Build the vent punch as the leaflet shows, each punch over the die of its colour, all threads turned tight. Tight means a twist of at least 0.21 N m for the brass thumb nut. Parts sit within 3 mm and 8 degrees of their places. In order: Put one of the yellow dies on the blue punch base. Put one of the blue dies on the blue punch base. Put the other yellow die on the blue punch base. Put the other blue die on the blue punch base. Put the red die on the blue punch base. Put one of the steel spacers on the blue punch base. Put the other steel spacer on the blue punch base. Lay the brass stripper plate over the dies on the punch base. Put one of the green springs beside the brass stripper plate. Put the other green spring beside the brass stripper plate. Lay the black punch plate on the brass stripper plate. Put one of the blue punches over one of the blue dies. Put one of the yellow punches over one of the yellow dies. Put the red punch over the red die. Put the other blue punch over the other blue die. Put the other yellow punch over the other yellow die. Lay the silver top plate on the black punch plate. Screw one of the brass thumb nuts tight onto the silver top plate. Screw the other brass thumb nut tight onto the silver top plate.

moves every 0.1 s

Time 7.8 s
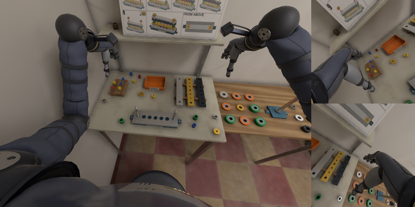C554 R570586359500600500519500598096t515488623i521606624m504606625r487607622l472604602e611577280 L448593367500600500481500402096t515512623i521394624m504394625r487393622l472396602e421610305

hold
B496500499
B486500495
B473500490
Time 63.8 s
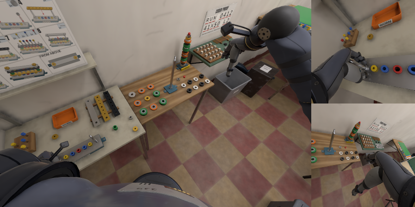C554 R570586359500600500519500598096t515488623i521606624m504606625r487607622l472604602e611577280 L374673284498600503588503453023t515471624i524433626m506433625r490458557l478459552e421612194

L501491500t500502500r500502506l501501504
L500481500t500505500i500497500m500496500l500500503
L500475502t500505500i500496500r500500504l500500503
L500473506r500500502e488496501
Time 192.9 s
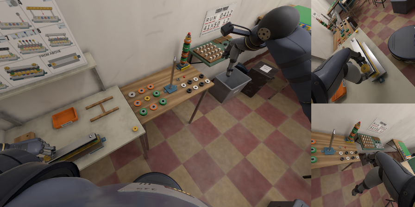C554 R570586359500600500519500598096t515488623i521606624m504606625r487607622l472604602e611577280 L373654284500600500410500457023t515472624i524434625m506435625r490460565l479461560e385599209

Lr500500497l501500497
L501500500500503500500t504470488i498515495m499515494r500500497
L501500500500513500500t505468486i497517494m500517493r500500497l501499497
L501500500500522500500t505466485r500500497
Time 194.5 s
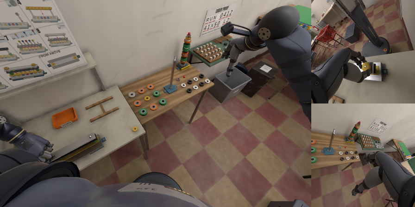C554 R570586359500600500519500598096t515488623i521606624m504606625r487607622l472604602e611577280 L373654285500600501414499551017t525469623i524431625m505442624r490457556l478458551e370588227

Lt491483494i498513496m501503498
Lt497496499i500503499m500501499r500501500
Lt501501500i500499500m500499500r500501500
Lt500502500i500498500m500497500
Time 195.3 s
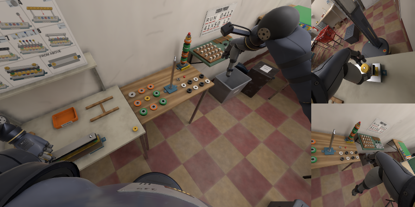C554 R570586359500600500519500598096t515488623i521606624m504606625r487607622l472604602e611577280 L373654284500600500415500552035t522477624i524425625m505430624r490459558l478459553e369588227

L501498500t493502501i500503500m502495501r500501506l501502505
L505492503t496501500i500503500m501500501l500500503
L512486507500499500500t498503500i500499500m500499500r500500504l500500503
R501500500 L525485514500496500500t498503500m500498500r500500502l500500502
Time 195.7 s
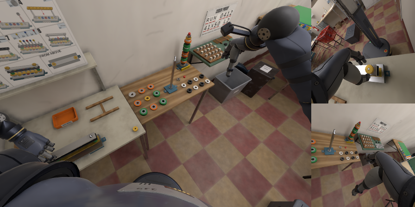C554 R570586359500600500519500598096t515488623i521606624m504606625r487607622l472604602e611577280 L377650286500600500414500551038t516480625i524427626m506426625r490459564l478460557e370588227

L536488519500492500500r500500502
L543491521500487500500i500499500l501500501
L547493522500484500500r500500501l501500501
L549495522500483499500
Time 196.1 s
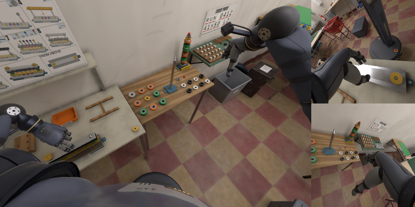C554 R570586359500600500519500598096t515488623i521606624m504606625r487607622l472604602e611577280 L396646296499600500406499533041t515481625i524425626m506425625r490459565l479460559e371592230

L549498522500482499500l500501501
L549501522501482499500
L549503521501482499500
L549506521501482499500
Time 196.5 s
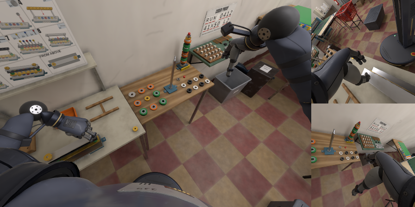C554 R570586359500600500519500598096t515488623i521606624m504606625r487607622l472604602e611577280 L417647305500600499400500508041t515481625i524425626m506425625r490459566l478461560e374599234

L548509522501483500500
L547513522501483500500
L546516522501482499500
L545520521501482499500
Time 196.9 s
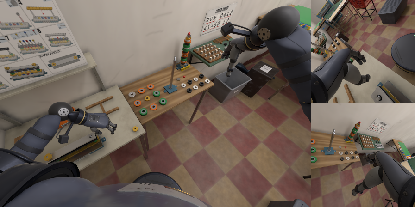C554 R570586359500600500519500598096t515488623i521606624m504606625r487607622l472604602e611577280 L437653314500600499402499482041t515481625i524425626m506425625r490459566l478461560e380608241

L544523521501483499500
L542527522501483500500
L540529522501482500500
L539531521501482500500
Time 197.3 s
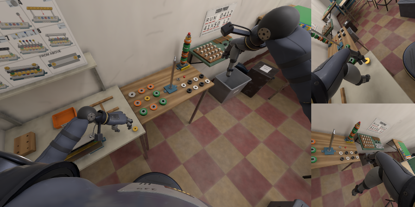C554 R570586359500600500519500598096t515488623i521606624m504606625r487607622l472604602e611577280 L454664323500600499410500457041t515481625i524425626m506425625r490459566l478461560e393620246

L535531519501485500500e543526503
L528527515501491500500
L519521510
R499500500 L509511505
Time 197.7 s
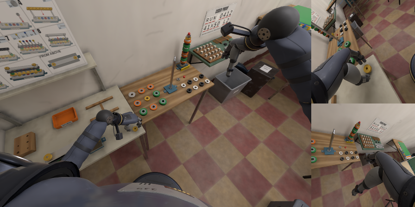C554 R570586359500600500519500598096t515488623i521606624m504606625r487607622l472604602e610577280 L465674329500600500415500448041t515481625i524425626m506425625r490459566l478461560e407628248

hold
hold
L500501499
hold
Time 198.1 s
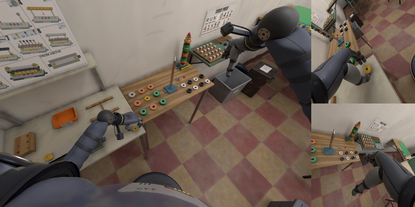C554 R570586359500600500519500598096t515488623i521606624m504606625r487607622l472604602e611577280 L465675329500600500415500448041t515481625i524425626m506425625r490459566l478461560e408629249

L500504500
L499507500
L500509500
L500508500t500498500i500501500m500501500
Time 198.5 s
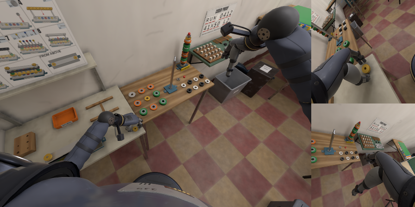C554 R570586359500600500519500598096t515488623i521606624m504606625r487607622l472604602e611577280 L465678329500600500415500448041t515481625i524425626m506425625r490459566l478461560e408629248

L500506500t500493499i500503499m500503499r500500499l501500499
L500504500t500498500i500501500m500501500r500500501l501500500
Li500501500m500501500
hold
Lt500499500i500501500m500501500
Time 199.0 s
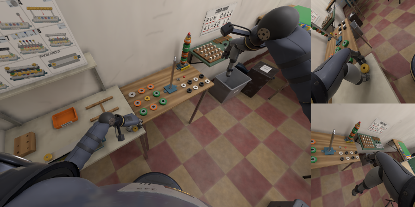C554 R570586359500600500519500598096t515488623i521606624m504606625r487607622l472604602e611577280 L465679329500600500415500448036t515478625i524427625m506427625r490459566l479461560e408629248

Lt500495500i500509500m500509500
Li500510500m500510500
Lt500495500i500505500m500505500
Lt500499500
Lt501494498i499502499m500501499r500500499l500500499
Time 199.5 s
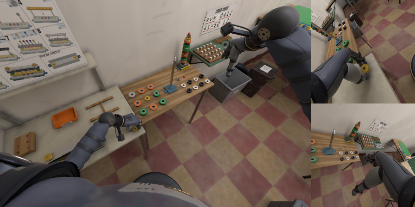C554 R570586359500600500519500598096t515488623i521606624m504606625r487607622l472604602e611577280 L465679329500600500415500448025t515475625i524434626m506434625r490459566l479461560e408629248

Lt501490497i499504498m500504498r500500497l500500498
Lt501488497i499506498m500505498l500500497
Lr500500497
L495496498t500491498m500504499r500500497l501499497
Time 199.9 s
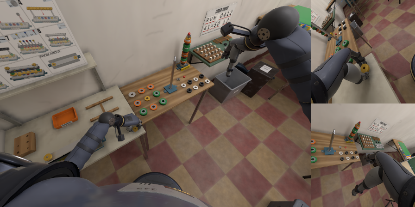C554 R570586359500600500519500598096t515488623i521606624m504606625r487607622l472604602e611577280 L465679329500600500415500448023t515473624i524434625m506435625r490460563l479461557e408629248

L487490496t500494498i499504499m500503499r500500497
L476481492500496500500r500500497l501499498
L467474487500490500500t500493498r500500497l500500498
L463470484499485500500t501491498i500505499l500500498e484488468
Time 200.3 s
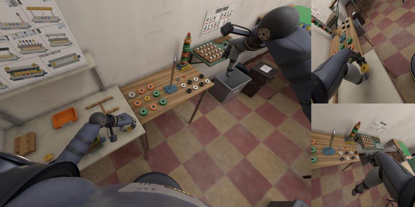C554 R570586359500600500519500598096t515488623i521606624m504606625r487607622l472604602e611577280 L456672326500600500419500442023t515473624i523434625m506435625r491460560l479460554e401625242

L463468482499483500500t501490498m500504499r499499497l500500498e489488465
L464468482500482500500i499506499l500499498e491488465
L463469483500482500500e493487466
L461471485500481500500m500505498r500499499l500499499
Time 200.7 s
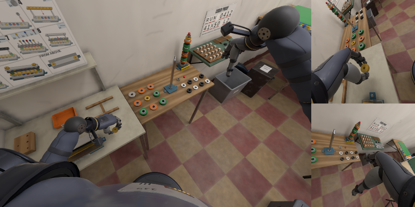C554 R570586359500600500519500598096t515488623i521606624m504606625r487607622l472604602e611577280 L440658318500600500437501423023t515473624i524435625m506435625r490459557l479459551e397620227

L459474486499481500500r500498499
L456480487499482500500
L453486490500482501500
L458494494500485501500
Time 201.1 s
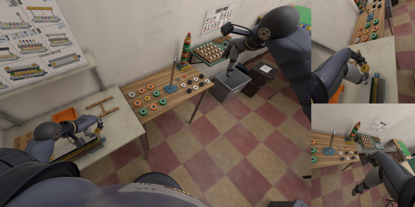C554 R570586359500600500519500598096t515488623i521606624m504606625r487607622l472604602e611577281 L421649313500600500460500408023t515473624i523435625m506435625r490457556l478459551e396614215

L468500498500491500500
L481503500500496500500
L492502500
hold
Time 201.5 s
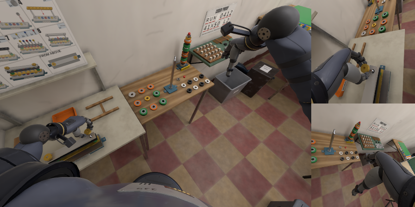C554 R570586359500600500519500598096t515488623i521606624m504606625r487607622l472604602e611577280 L412649313501600500468500405023t515473624i523435625m506435625r490457556l478459551e396612212

hold
L503499496501499500500
L504500492502499499500
L504501491e510499488
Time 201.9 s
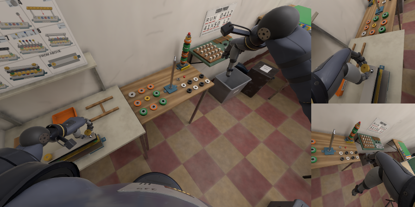C554 R570586359500600500519500598096t515488623i521606624m504606625r487607622l472604602e611577280 L412649311501600502469502405023t515473624i523435625m506435625r490457556l478459551e398612209

L503502493e508500492
L502502496
L501504498
L500504500
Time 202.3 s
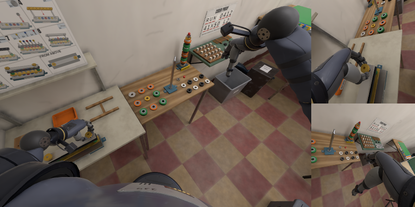C554 R570586359500600500519500598096t515488623i521606624m504606625r487607622l472604602e611577280 L413651309501600502469502405023t515473624i523435625m506435625r490457556l478459551e400612207

L500504500
L500504500
L500504500
L500502500
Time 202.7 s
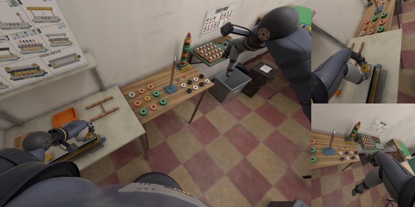C554 R570586359500600500519500598096t515488623i521606624m504606625r487607622l472604602e611577280 L413652309501600502469502405023t515473624i523435625m506435625r490457556l478459551e401612207

L500501500
L500501500
hold
hold
L502501504499500501500t500495499i500503499m500502499
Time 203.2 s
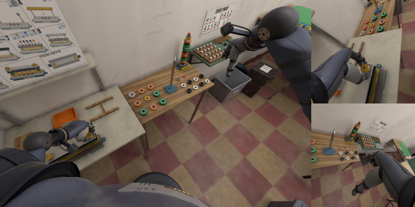C554 R570586359500600500519500598096t515488623i521606624m504606625r487607622l472604602e611577280 L413653309501600502469502405023t515473624i523435625m506435625r490457556l478459551e401612207

L503501509498500501500t500501500i500501500m500501500
L498500512i500497501m500498501
L493500514t501499500i500495501m500495501
L494500517t500498499i500495500m500495500
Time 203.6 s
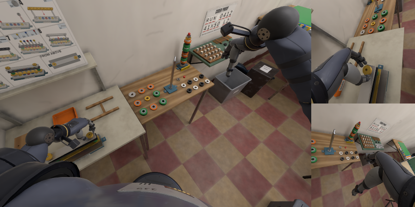C554 R570586359500600500519500598096t515488623i521606624m504606625r487607622l472604602e611577281 L412653313500600500469500405033t515482625i523433626m506434625r490457556l478459551e399614213

L500500518
L507500515t501493499m500498500
L513499511500500500500t503491499i500499500
L518499504t505491499
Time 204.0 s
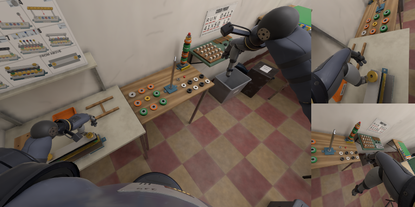C554 R570586359500600500519500598096t515488623i521606624m504606625r487607622l472604602e611577280 L414653319500600500469500405036t509481624i523430625m506431625r490457556l478459551e398616218

L520500497t508492499
L517501489t510497500
L509501483t509503501
L501501482t506507502
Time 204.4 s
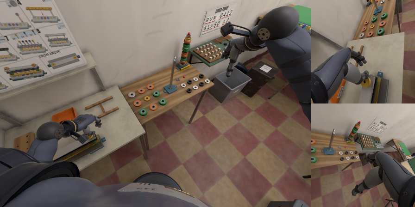C554 R570586359500600500519500598096t515488623i521606624m504606625r487607622l472604602e610577280 L419653316500600500468500405024t517469622i523430626m506431625r490457556l478459551e400617216

L493502484t503509502
L487501490t499507502
L484500496t497507501
L484500504t495504501
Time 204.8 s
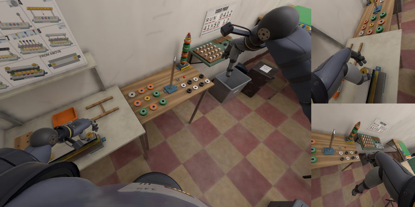C554 R570586359500600500519500598096t515488623i521606624m504606625r487607622l472604602e611577281 L415653311500600500469500405034t523479624i523430626m506431625r490457556l478459551e399613211

L486500511t493502500
L492500515t492498500
L498500518t492494499e497508517
L506500516t495491499e501510517
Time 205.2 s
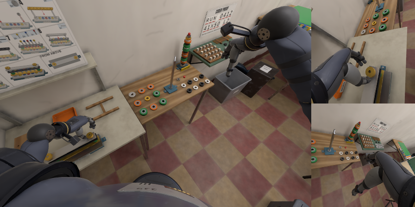C554 R570586359500600500519500598096t515488623i521606624m504606625r487607622l472604602e611577281 L412653316500600500469500405041t513486625i523430626m506431625r490457556l478459551e397614216

L514500512t499489499
L518499504t503490499
L518499497t505494499
L515500489t508498500
